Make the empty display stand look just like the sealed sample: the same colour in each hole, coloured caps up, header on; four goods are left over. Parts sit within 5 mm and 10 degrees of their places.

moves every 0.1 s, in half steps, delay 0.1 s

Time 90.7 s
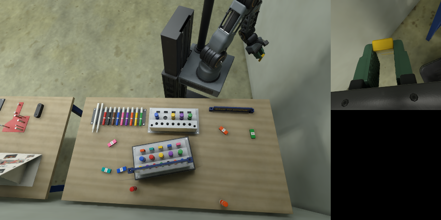C568 R638734439562565456434514427023e581626433

R498498502 B436497559
B433496560
B433496560
B435496558
B439497555
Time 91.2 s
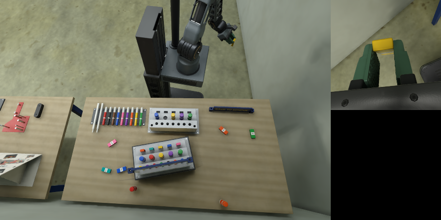C568 R597734473571565472452514413023e543626454

B444497550
B450498545
R502500498 B458498537
B467499529
B478499520
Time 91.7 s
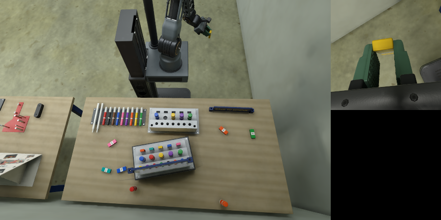C568 R561734491575565484468515406023e509626464

B488499510
R504500498 B494499501
B492499490
B484500478
R498500498 B474500465
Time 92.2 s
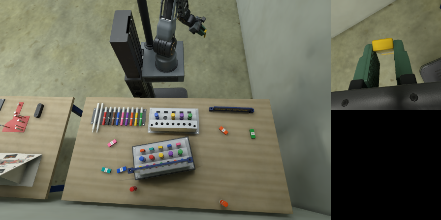C568 R554734492575565485469514406023e500626464

B466501454
B459502444
B452503435
B446503429
R498498500 B443504425
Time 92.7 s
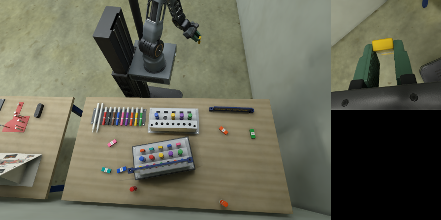C568 R542734477570565471451515414023e486626461

B440505421
B439505420
R500500500 B439505422
B440505425
B443505429
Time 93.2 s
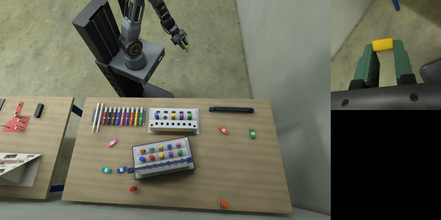C568 R519734459559565452428515432023e460626460

B448504436
B454503443
B460503452
B468502461
R502500500 B476502472
